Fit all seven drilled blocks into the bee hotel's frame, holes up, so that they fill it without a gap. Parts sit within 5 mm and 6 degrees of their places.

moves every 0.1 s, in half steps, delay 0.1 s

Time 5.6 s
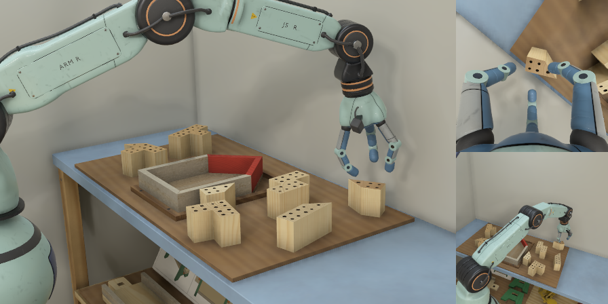C519 R569619579521598504433511573061t500462646i533519647m467519647e472541563

R500538500
R500538500
R500532500
R498528500
R498524500
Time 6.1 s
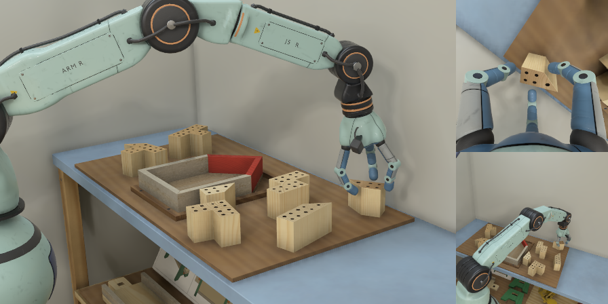C519 R569628579521598504433511573061t500462646i533519647m467519647e474545563

R500516500
hold
hold
hold
R500498500500502500500t500504500i496497500m504497500
R501498502t500510500i491494500m509494500
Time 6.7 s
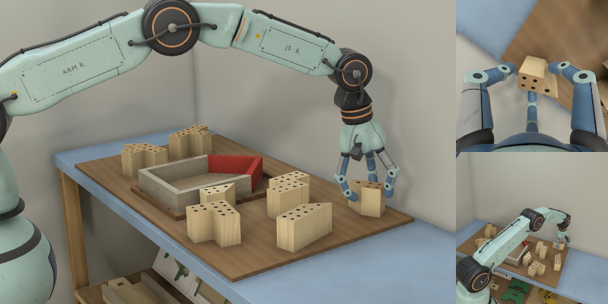C519 R569631579521598504433511573061t500462646i533519647m467519647e474546563

Rt500511500i490494500m510494500
Rt500511500i489494500m511494500
Rt500501499i496498498m503498498
Rt500507496i488493494m511494494
R500502500t500514493i480488489m519489489
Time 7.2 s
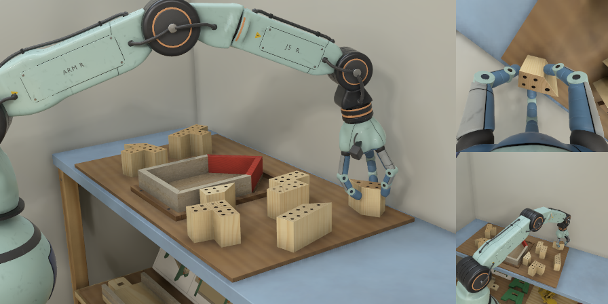C519 R569631579521598504434511574045t500470647i526515647m474514647e474546564

R500498500t500516494i479488489m521489490
R498482500i479488490m519491492
R495464503
R487448509500506500500
R478442515500512500500t500514495
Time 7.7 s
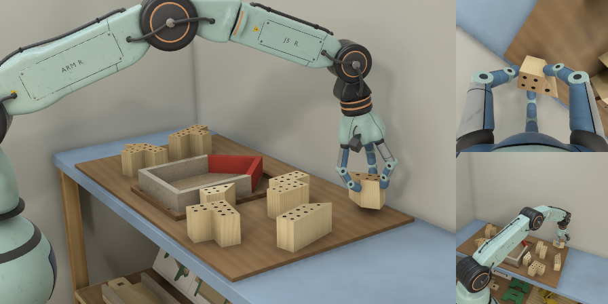C519 R569626580521598504434511574042t500471645i526515646m475513645e473544563

R467442525500520500500
R457454533500528500500
R448464537500538500500
R441472541500546500500
R437480546500556502500
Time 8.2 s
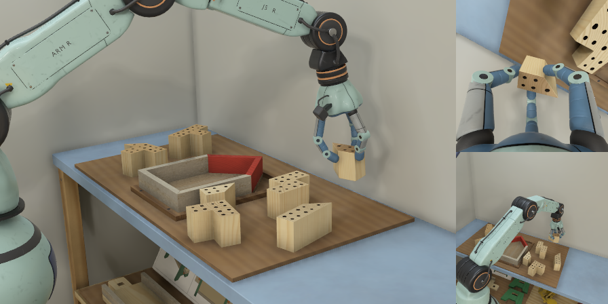C519 R557614587522598498456511589042t500471645i526515646m475513645e465529568

R434486550500566502500
R435494548500570502500
R438496545500570502500i480487490m520492492
R440500543500570502500
R440500545500572500500
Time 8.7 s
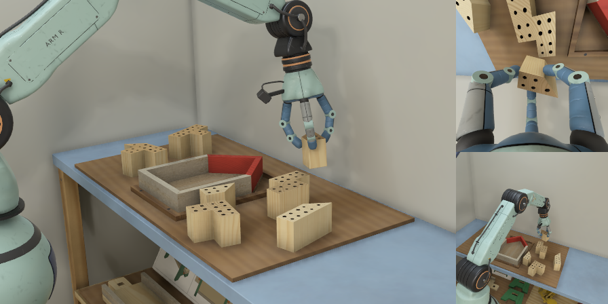C519 R540611600516598487516511598042t500471645i526514646m476513645e456521575

R440500543500570500500
R440498543500570502500
R437500547500572502500
R435500548500570500500
R428500550500570500500
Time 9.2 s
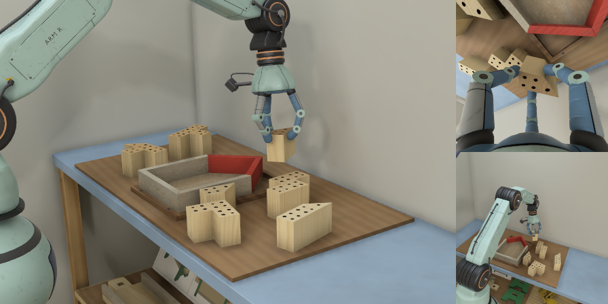C519 R523611612505598479573511568042t500471645i526514646m476514645e451520583

R421500553500568500500
R416500558501560502500
R415498562501546502500
R415500562500530500500
R416502558500514500500
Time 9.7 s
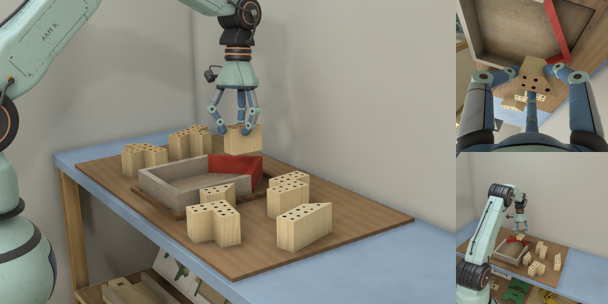C519 R500611627493598480597511522042t500471645i526514646m476514645e444517588

R429508549
R443516538
R467522525m519492493
R485524513
R495516503
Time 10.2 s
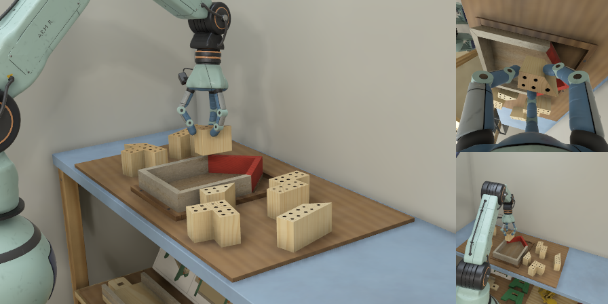C519 R485615637493598481598511518042t500471645i526514646m476514646e437515593

hold
hold
R499504496505500497500
R498510493509498496500
R497510495
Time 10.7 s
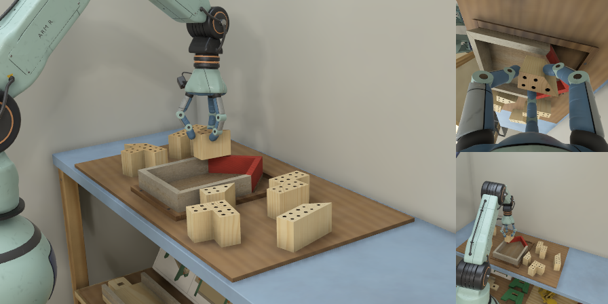C519 R485617637494598483598509519042t500471645i526514646m476514646e437515593

R499508498502500499500
R500510500
R500514500
R500516500
R500516502
